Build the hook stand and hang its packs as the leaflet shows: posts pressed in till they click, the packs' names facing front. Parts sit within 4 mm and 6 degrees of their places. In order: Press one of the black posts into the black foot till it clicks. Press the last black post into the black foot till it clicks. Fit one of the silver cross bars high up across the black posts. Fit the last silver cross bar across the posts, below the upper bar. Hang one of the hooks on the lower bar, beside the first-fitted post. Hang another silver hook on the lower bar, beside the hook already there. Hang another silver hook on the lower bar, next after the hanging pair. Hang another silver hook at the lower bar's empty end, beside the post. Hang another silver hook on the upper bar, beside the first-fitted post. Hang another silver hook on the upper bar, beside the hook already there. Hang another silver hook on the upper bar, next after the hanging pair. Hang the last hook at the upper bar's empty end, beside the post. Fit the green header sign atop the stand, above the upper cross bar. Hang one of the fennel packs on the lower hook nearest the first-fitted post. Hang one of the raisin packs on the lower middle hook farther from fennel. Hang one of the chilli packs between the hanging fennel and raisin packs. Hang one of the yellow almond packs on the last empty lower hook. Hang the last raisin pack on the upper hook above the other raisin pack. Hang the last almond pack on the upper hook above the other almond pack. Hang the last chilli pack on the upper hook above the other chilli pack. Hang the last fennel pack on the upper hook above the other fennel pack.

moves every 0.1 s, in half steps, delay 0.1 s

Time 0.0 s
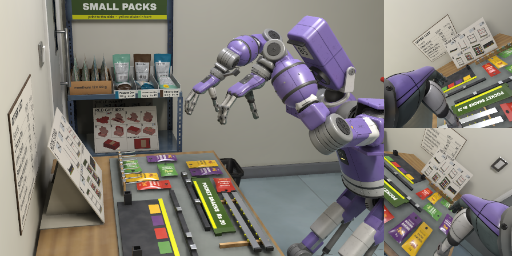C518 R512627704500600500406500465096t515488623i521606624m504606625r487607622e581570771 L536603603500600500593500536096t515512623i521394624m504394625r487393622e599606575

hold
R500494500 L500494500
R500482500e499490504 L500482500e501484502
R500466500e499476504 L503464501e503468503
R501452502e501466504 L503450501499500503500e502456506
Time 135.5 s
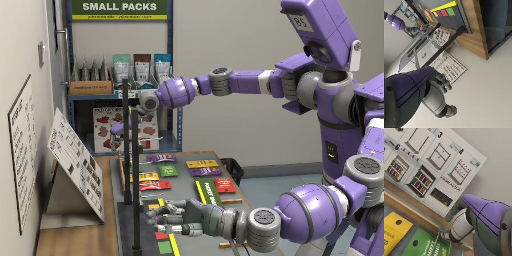C518 R432663685496600499402496481012t515528624i515566625m506544574r490540566e529598704 L482622473407489465536489407040t515481625i524426625m507426625r490460566e598609502

R499532498
R499524498
R500514500
hold
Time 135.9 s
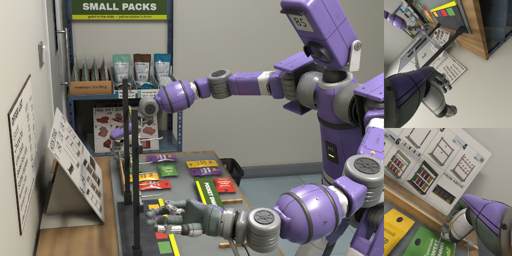C518 R432669684496600499402496481012t515528624i515566625m506544574r490540566e528600702 L482622473407489465536489407040t515481625i524426625m507426625r490460566e598609502

hold
hold
Rt500505500i500495500
hold
Rt500505500i500495500
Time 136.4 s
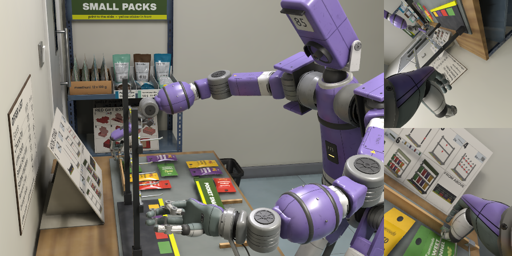C518 R432669684496600499402496481009t515530624i515563626m506544574r490540566e528600702 L482622473407489465536489407040t515481625i524426625m507426625r490460566e598609502

Rt500505500i501495500
Rt500504500i501495500
Rt500505500i501495500
Rt500501500i500497500
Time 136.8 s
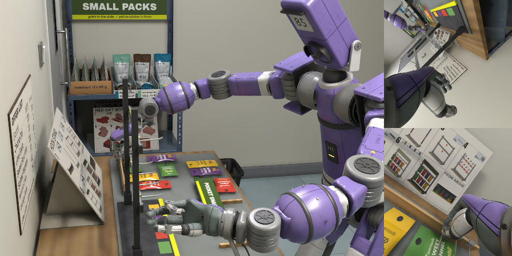C518 R432669684496600499402496481001t515534625i516558626m506544574r490540566e528600702 L482622473407489465536489407040t515481625i524426625m507426625r490460566e598609502

Rt500505498i500495498m500500499r500500499
Rt501509496i501491496m500500497r500500497
Rt501513495i502488495
Rt501512496i502489496m500500497r500500497
Rm500500497r500500497
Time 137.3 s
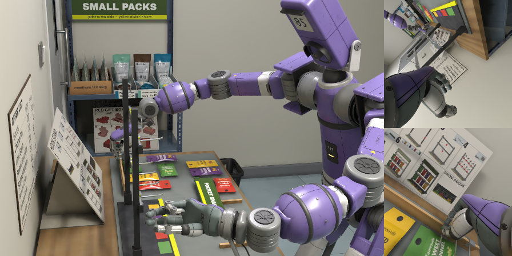C518 R432670684496600499402496481000t515536624i516557625m506544572r490540564e528601702 L482622473407489465536489407040t515481625i524426625m507426625r490460566e598609502

Rt501511497m500500497
Rm500500497r500500497
hold
Rm500500497r500501497
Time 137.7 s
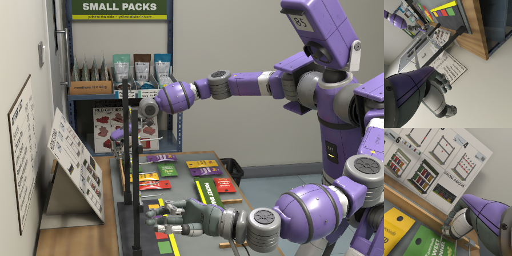C518 R432670684496600499402496481000t515536624i516557625m507544568r490540560e528601702 L482622473407489465536489407040t515481625i524426625m507426625r490460566e598609502

hold
hold
Rm500500497r500501498
hold
R500498500
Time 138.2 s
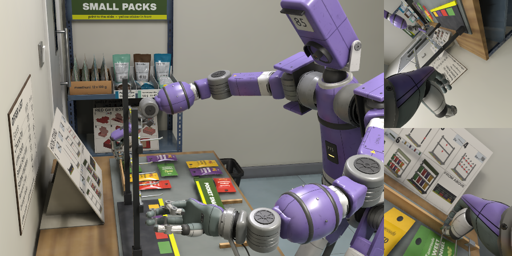C518 R432670684496600499402496481000t515536624i516557625m507544565r490541557e528601702 L482622473407489465536489407040t515481625i524426625m507426625r490460566e598609502

R500480500
R502456499
R510440486501498502500e512466521
R520438467
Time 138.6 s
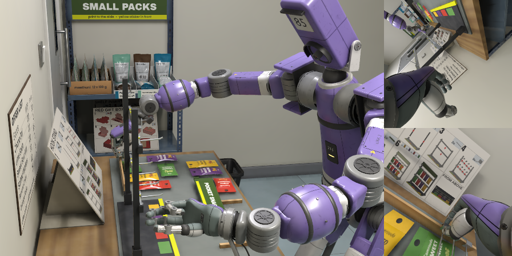C518 R432665684496600499402495481000t515536624i516557625m507544563r490542556e529599703 L482622473407489465536489407040t515481625i524426625m507426625r490460566e598609502

R533438439499500504500
R544444416498500505500
R548444404496498508500
R550444401496498508500
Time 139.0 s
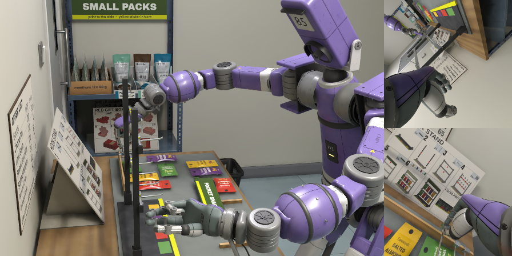C518 R438653673492600499402492480000t515536624i516557625m507544563r490542556e533593709 L482622473407489465536489407040t515481625i524426625m507426625r490460566e598609503

R548446402498500507500
R546444403498500507500
R547444400498498507500
R547444400498498507500e479488478
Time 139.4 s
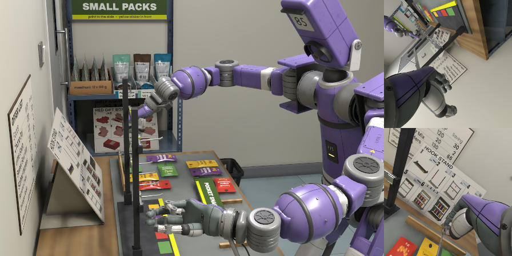C518 R448641652486599498403486480000t515536624i516557625m507544563r490542556e533591710 L482622473407489465536489407040t515481625i524426625m507426625r490460566e598609503

R546442398496500508500e471486468
R545442401496500508500e469486462
R544446403498500507500e467488456
R543440402498498507500e464484447
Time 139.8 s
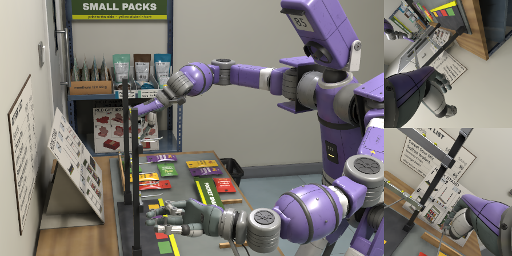C518 R457629631480598496404480480000t515536624i516557625m507544563r490542556e528589704 L482622473407489465536489407040t515481625i524426625m507426625r490460566e598609503

R541444402498500507500e461484438
R541440400499500509500e460480429
R541440402499500509500e463474422
R541438402497500510500
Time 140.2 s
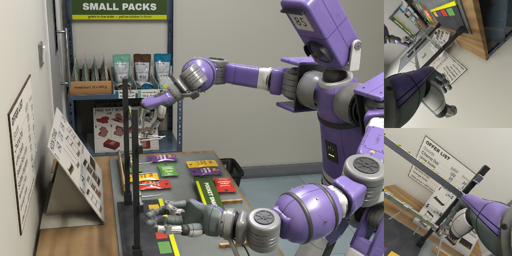C518 R466616610474596495406474480000t515536624i516557625m507544563r490542556e520585691 L482622473407489465536489407040t515481625i524426625m507426625r490460566e598609503

R540440403497500510500
R538440399499500509500
R535438402499502509500e484464402
R537436402497502510500e493458403
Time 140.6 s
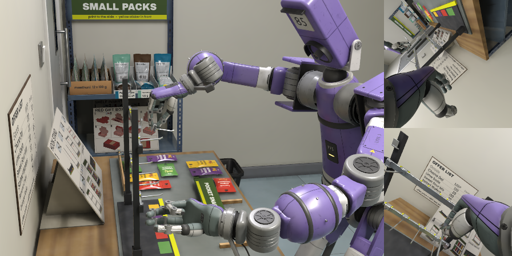C518 R473603589468594493408467480000t515536624i516557625m507544563r490542556e514579673 L482622473407489465536489407040t515481625i524426625m507426625r490460566e598609503

R533436401498500511500e502456397
R521440403498500511500
R481464418
R442488438498500505500
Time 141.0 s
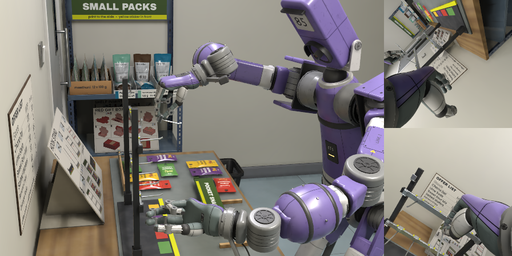C518 R479590569461592492410460482000t515536624i516557625m507544563r490542556e513571651 L482622473407489465536489407040t515481625i524426625m507426625r490460566e598609503

R428506464
R439512484499500503500
R460508495
hold
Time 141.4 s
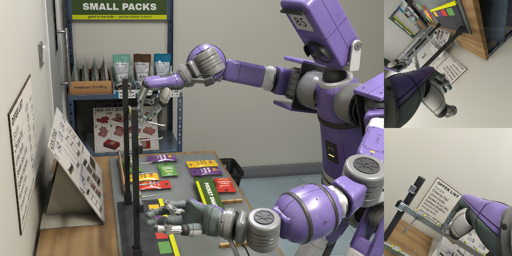C518 R467589559459591492411458482000t515536624i516557625m507544563r490542556e514572642 L482622473407489465536489407040t515481625i524426625m507426625r490460566e598609503

hold
hold
hold
R500502500
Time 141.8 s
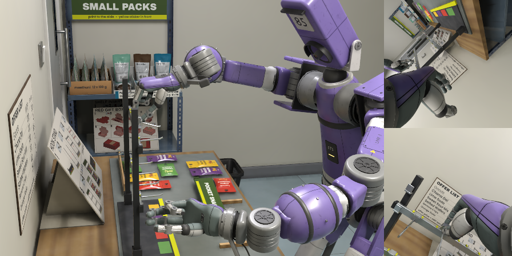C518 R465590559458591492411458482000t515536624i516557625m507544563r490542556e514572642 L482622473407489465536489407040t515481625i524426625m507426625r490460566e598609503

R499506498e501496502
R497510499
R497510499
R497508499
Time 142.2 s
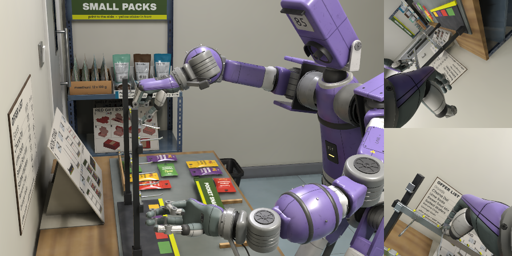C518 R465591559458591492411458482000t515536624i516557625m507544563r490542556e514572642 L482622473407489465536489407040t515481625i524426625m507426625r490460566e598609503

R497506499
R496502499501500497500
R491500499502500493500
R486498497505500479500
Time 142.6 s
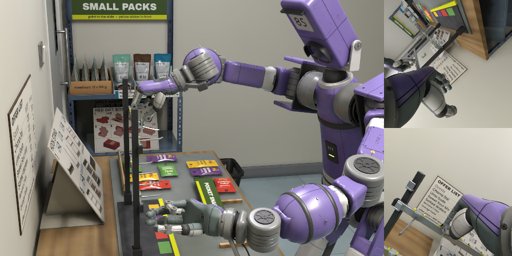C518 R464592559460591492411459482000t515536624i516557625m507544563r490542556e514573642 L482622473407489465536489407040t515481625i524426625m507426625r490460566e598609503

R484500497508500468500
R484502497508500463500
R487506498507500466500
R490508497504498471500
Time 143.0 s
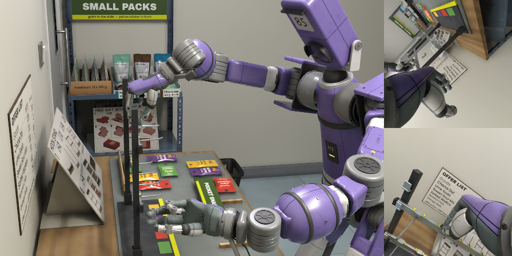C518 R462593558481598497404481481000t515535624i516556625m507544563r490542556e516571636 L482622473407489465536489407040t515481625i524426625m507426625r490460566e598609503

R495510498505498477500
R497512499503500486500
R498512501
R498510501499500498500t502512496m500501499r500501500
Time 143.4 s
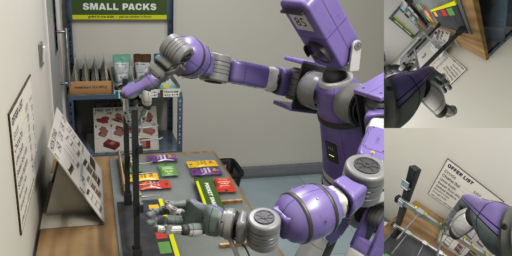C518 R462595558496600499402496480000t515535624i516556625m507544563r490542556e518570630 L482622473407489465536489407040t515481625i524426625m507426625r490460566e598609503

R500506500
hold
hold
hold
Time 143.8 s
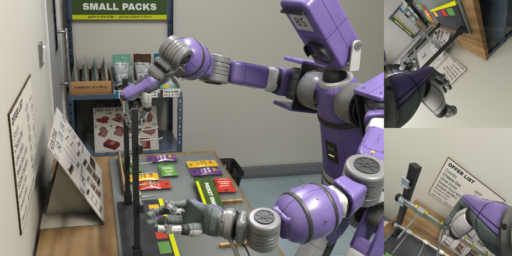C518 R462596558496600499402496480000t515536624i516556625m507545562r490543556e518571630 L482622473407489465536489407040t515481625i524426625m507426625r490460566e598609503

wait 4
Rt501507498i501494498
Rt500501500i500499500
Rt500499500i500501500
Rt500498500i500501500
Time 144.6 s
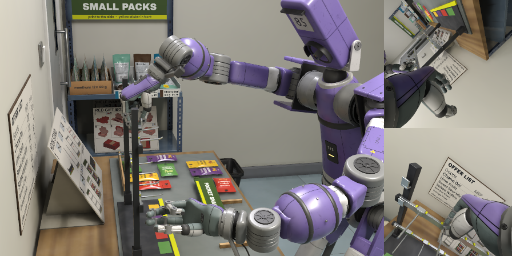C518 R462596558496600499402496480001t515535625i516558626m507545562r490543556e517571630 L482622473407489465536489407040t515481625i524426625m507426625r490460566e598609503

Rt500498500i500502500
Rt500498500i499502500
Rt500494500i499506500m500499503r500499503
Rt500495500i499506500m500499504r500498506
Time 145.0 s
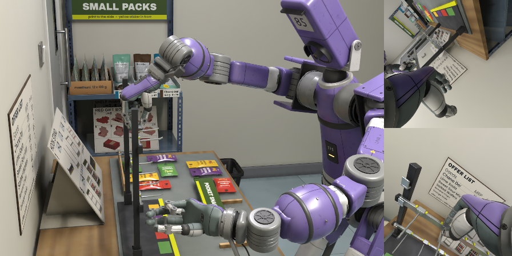C518 R462596558496600499402496480005t515532625i516560626m507545562r490543556e517571630 L482622473407489465536489407040t515481625i524426625m507426625r490460566e598609503

Rm500499508r500497507
Rm500500505r500499505
Ri500501500r500500504
Rm499500502r500500503
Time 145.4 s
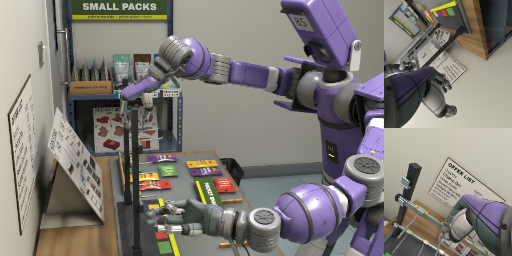C518 R462596558496600499402496480012t515528624i515565626m507544570r490540563e518571630 L482622473407489465536489407040t515481625i524426625m507426625r490460566e598609503

R500496500499500504500
R503482501498500518500m500500502
R514472503494500530500m500500502e488490538
R542474510491500535500m500500502
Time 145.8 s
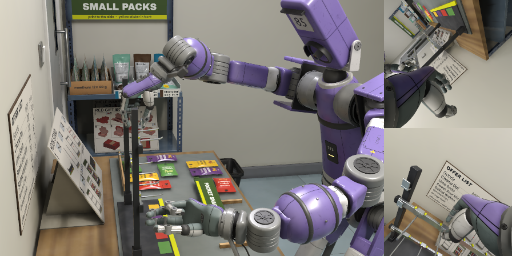C518 R462594558488599498403488480012t515528625i515566626m506544571r490540566e517571632 L482622472407489465536489407040t515481625i524426625m507426625r490460566e598609503

R563486528491500535500m500500502
R562508561494498525500m500500502
R543528591494498513500e484520610
R512542610496498499500e491528622
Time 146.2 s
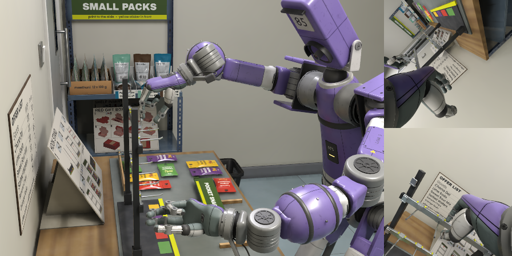C518 R473592566466594492408465480012t515528625i515566626m506544574r490540566e514571647 L482622472407489465536489407040t515481625i524426625m507426625r490460566e598609503

R489550617499496492500e501532627
R477554619500496489500e511538626
R476550617500496489500e522536622
R476552617500496489500e532532614
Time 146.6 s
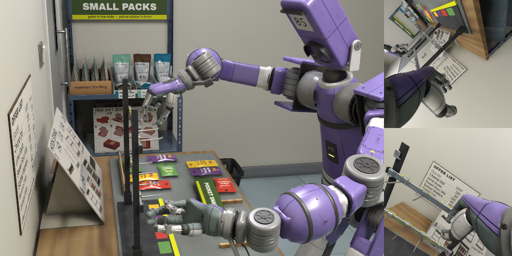C518 R471602590470595489408469479012t515528625i515566626m506544574r490540566e514578672 L482622473407489465536489407040t515481625i524426625m507426625r490460566e598609503

R473552616500498489500e540526605
R471550615501498491500
R470552613501498491500
R466552614501498491500
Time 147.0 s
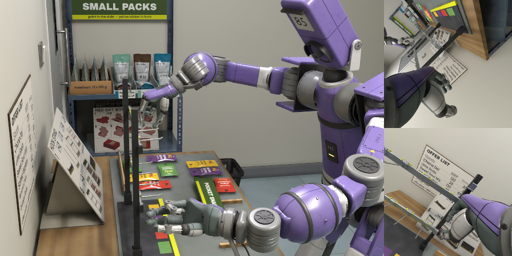C518 R466613614477597489406475476012t515528625i515566626m506544574r490540566e522584695 L482622473407489465536489407040t515481625i524426625m507426625r490460566e598609503

R464552613501500491500
R463552611501500491500
R461552610501500491500
R457554611502500493500
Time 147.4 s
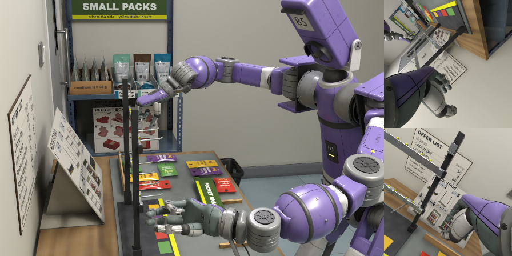C518 R459624638483598490405481476012t515528625i515566626m506544574r490540566e533588710 L482622473407489465536489407040t515481625i524426625m507426625r490460566e598609503

R456552607502500493500
R454552604504502492500
R450554605504502494500
R447554602504502494500
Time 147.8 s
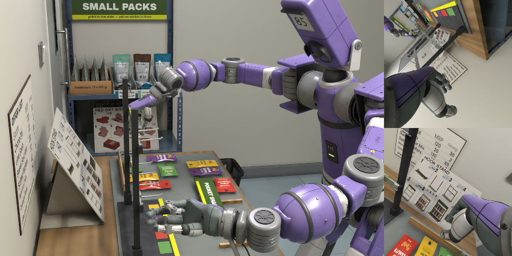C518 R450635661489599491404487476012t515528625i515566626m506544574r490540566e539589715 L482622473407489465536489407040t515481625i524426625m507426625r490460566e598609503

R443552601506504494500e487506488
R440552598506506494500e477506476
R439554592507506495500e464512466
R441564585507504495500
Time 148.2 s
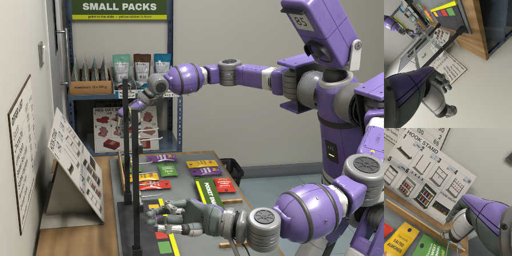C518 R438647682494600495403493479012t515528625i515566626m506544574r490540566e537591713 L482622473407489465536489407040t515481625i524426625m507426625r490460566e598608503

R453568564508504497500
R472570535
R488562515
R497534503
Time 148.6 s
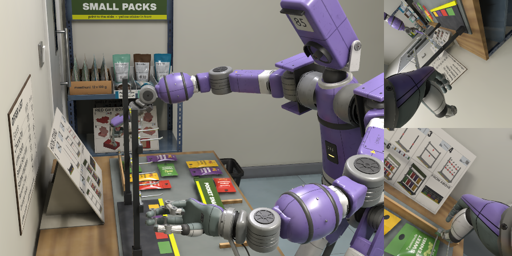C518 R431661694496600499402496480012t515528625i515566626m506544574r490540566e529597704 L482622473407489465536489407040t515481625i524426625m507426625r490460566e598609502

hold
hold
hold
hold
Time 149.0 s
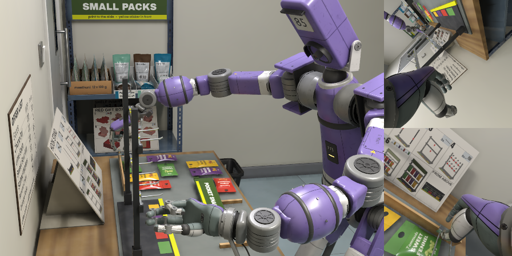C518 R430663694495600499402495480012t515528625i515566626m506544574r490540566e528599702 L482622473407489465536489407040t515481625i524426625m507426625r490460566e598609502

R499514498
R498528501
R498532501
R498524501
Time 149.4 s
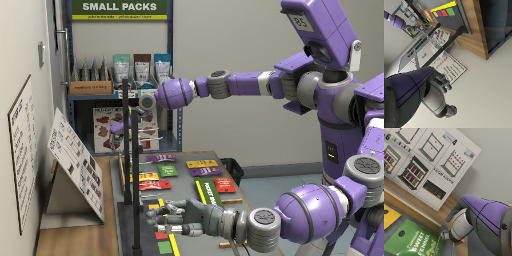C518 R430667695495600499402495480012t515528625i515566626m506544574r490540566e527600701 L482622473407489465536489407040t515481625i524426625m507426625r490460566e598609502

R500514500
hold
R501500502502500499500
hold
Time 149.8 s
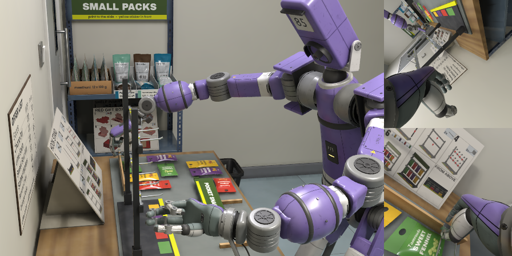C518 R430669694495600499402495480011t515528624i515566626m506544574r490540566e527602700 L482622473407489465536489407040t515481625i524426625m507426625r490460566e598609502

hold
Rt500503500i500496500
Rt500505500i500494500
Rt500505500i501494500
R499500498t500505500i501494500
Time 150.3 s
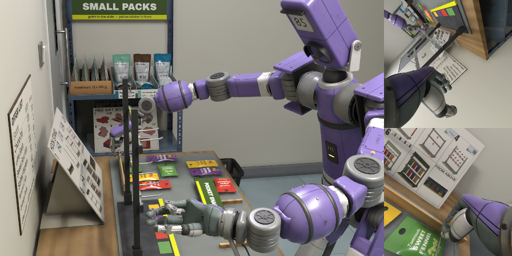C518 R430669695496600500402496480008t515530624i515563626m506544574r490540566e526602700 L482622473407489465536489407040t515481625i524426625m507426625r490460566e598609502

Rt500504500i501494500
Rt499504500i500494500
R500500500t500501499i500497499
Rt501506498i501494497m500500499r500500499
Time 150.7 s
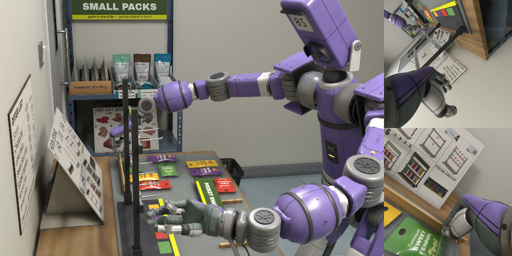C518 R430669694496600500402496480001t515534625i516557626m506544574r490540566e526602700 L482622473407489465536489407040t515481625i524426625m507426625r490460566e598609502

Rt501510497i502490496m500500497r500500497
Rt501512496i502488495
Ri502489496m500500497r500500497
Rm500500497r500500497
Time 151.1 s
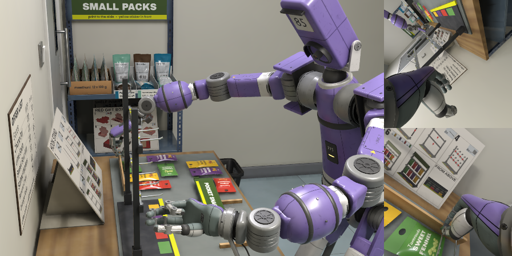C518 R430669694496600500402496480000t515535624i516556625m506544572r490540563e526602700 L482622473407489465536489407040t515481625i524426625m507426625r490460566e598609502

Ri502489496m500500497
Rm500500497r500500497
hold
Rm500500497r500501497
hold
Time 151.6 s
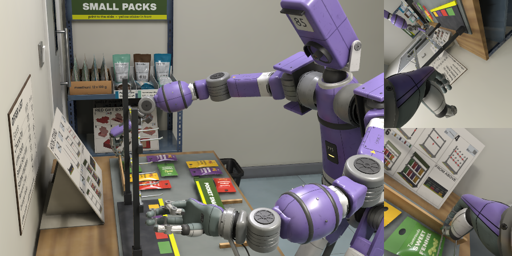C518 R430669694496600500402496480000t515536624i517556625m506544568r490540559e526602700 L482622473407489465536489407040t515481625i524426625m507426625r490460566e598609502

hold
R503478501m500500497r500501498
R504452499
R511434483499500503500
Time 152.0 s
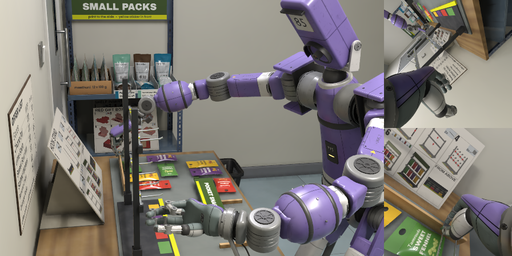C518 R430668694496600500402496480000t515536624i517556625m506544565r490541557e527601700 L482622473407489465536489407040t515481625i524426625m507426625r490460566e598609502

R520432461
R530432436498500505500
R539434414498500507500
R545436401497498510500e525472529
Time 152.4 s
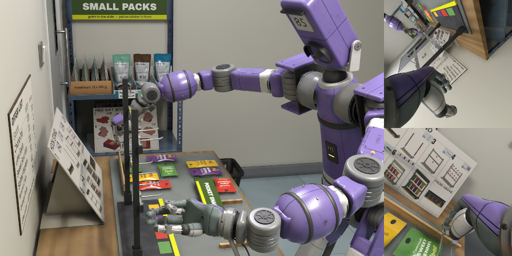C518 R434654687493600499402493480000t515536624i517556625m507544563r490542556e532594708 L482622473407489465536489407040t515481625i524426625m507426625r490460566e598609502

R546436398497498510500
R545436401497500510500
R545436401496500508500
R543438402496500508500
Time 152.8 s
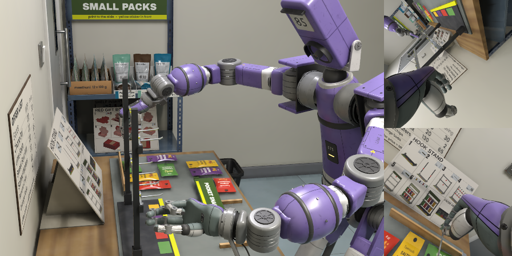C518 R443640666485599498403485480000t515536624i517556625m507544563r490542556e536590713 L482622473407489465536489407040t515481625i524426625m507426625r490460566e598609503

R545436399497500510500
R545436399499500509500
R545438401498500507500t502511497m500501499r500501500
R545436399496500508500e468482463
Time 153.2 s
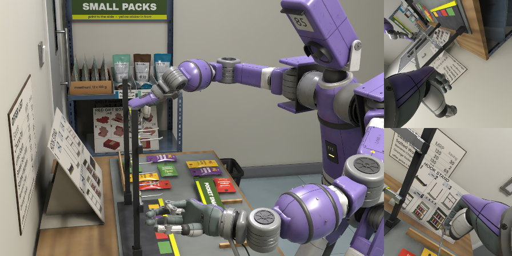C518 R452627646479598496404478481000t515536624i517556625m507544563r490542556e534588710 L482622473407489465536489407040t515481625i524426625m507426625r490460566e598609503

R543436402497500510500e466476457
R545434399499500509500
R544440403499500509500
R544438403499498509500
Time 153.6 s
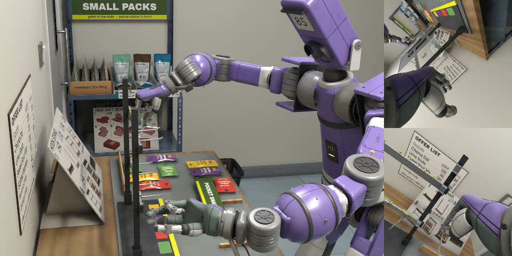C518 R461613624472596495406472481000t515536624i517556625m507545562r490543556e526584701 L482622473407489465536489407040t515481625i524426625m507426625r490460566e598609503

R545436401497498510500
R543436402497500510500e466462417
R545436399497500510500
R543438400499500509500
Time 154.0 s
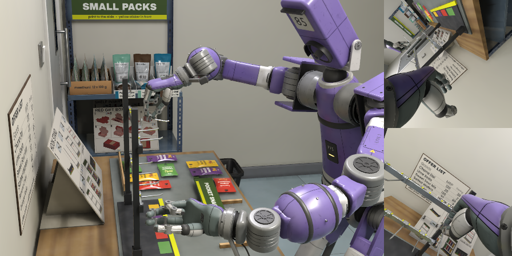C518 R469600604465594493408465481000t515536624i517556625m507545562r490543556e518579686 L482622473407489465536489407040t515481625i524426625m507426625r490460566e598609503

R531442402499500509500
R489462415498500507500
R445486435499500504500e493490434
R429504462e497500461
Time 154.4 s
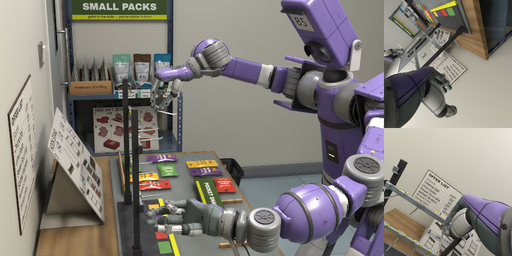C518 R474588583460591492411459482000t515536624i517556625m507545562r490543556e514572666 L482622472407489465536489407040t515481625i524426625m507426625r490460566e598609503

R438508482499500503500e498506482
R464508494
hold
hold
